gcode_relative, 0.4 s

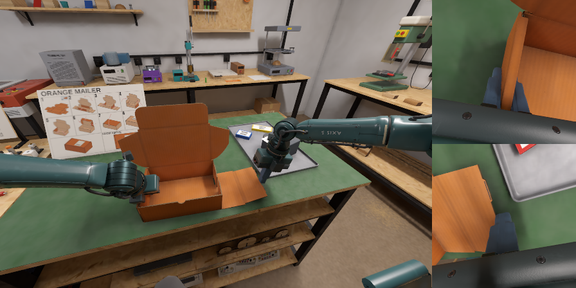R 466 -283 29, 1 19 -98, -10 -98 -20, 0. L 511 117 25, 50 -3 -87, -6 -100 0, 9. Base. Camera 113 -22 471, 79 -20 -58, -24 -97 0

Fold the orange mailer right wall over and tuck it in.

T1 G91 G1 X-0.2 Y15.4 Z20.9 A18.6 B1.2 C-3.7 S0.3
T2 G91 G1 X0.0 Y0.0 Z0.0 A0.0 B0.0 C0.0 S0.0
